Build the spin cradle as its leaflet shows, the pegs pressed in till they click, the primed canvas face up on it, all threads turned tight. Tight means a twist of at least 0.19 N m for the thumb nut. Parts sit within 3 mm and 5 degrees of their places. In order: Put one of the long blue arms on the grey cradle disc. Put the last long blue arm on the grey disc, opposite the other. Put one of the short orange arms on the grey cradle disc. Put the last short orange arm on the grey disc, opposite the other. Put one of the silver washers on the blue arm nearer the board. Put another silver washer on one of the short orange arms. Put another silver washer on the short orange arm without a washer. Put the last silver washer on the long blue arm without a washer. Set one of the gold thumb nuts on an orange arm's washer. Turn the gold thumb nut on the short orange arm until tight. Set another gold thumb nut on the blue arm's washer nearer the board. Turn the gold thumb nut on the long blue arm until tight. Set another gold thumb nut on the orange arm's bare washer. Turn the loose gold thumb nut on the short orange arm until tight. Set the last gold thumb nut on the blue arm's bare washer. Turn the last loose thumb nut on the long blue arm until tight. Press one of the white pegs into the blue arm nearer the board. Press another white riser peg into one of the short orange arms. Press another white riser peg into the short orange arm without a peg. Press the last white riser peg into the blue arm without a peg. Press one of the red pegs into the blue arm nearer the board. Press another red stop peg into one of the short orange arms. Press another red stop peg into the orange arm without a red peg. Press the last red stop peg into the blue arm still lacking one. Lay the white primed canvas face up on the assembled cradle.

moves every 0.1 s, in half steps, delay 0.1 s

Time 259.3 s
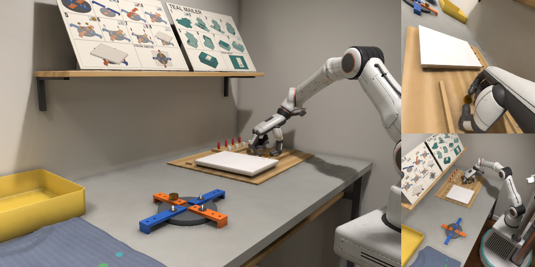C510 R571586597500600500400500491017t524539654i524594657m509562605r486558593l469555584e627490510

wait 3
Rt500502500i500498500
Rt500505500i501495500
hold
Ri501495500
Rt500502500i500495500
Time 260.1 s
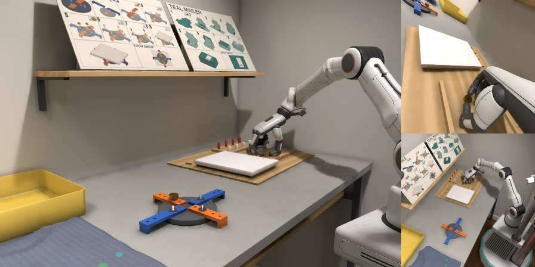C510 R571586597500600500400500491011t524544654i525589657m509562605r486558593l469555584e627490510

Ri500495500
Rt500498500i500499500
Rt500502499i500497498m500500498r500500498l501501499
Rt501506497i501494496m500499495r500500496l501501496
Rt501508497i501493496r500500496
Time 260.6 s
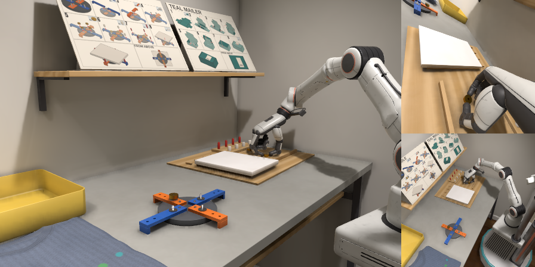C510 R571586597500600500400500491010t524543654i525587656m509562605r486558593l469555584e627490510

R501500497t501509497i501492497m500500495r500500496l501501496
Rm500500495r500501496l501501496
R500500500m500500496r500501496
R500502500m500500496r500501496l500501497
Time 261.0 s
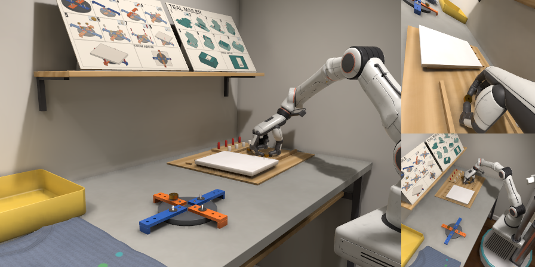C510 R571587597500600500400500491007t525545654i525585656m509561598r486558587l470557579e627490510

Rm500500496r500501496l500501497
Rm500500496r500501496l500501497
Rm500501496r500501497l500501497
Rr499501497l500501498
